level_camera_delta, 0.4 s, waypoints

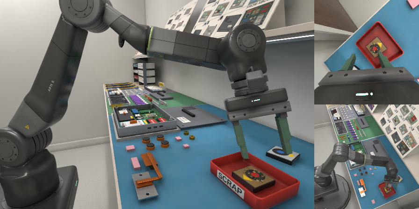R 220 188 327, 18 95 -27, -94 25 23, 68. Base. Camera 256, -1 24 97, 100 3 0

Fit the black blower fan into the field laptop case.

R528497519456428513500 B500500500
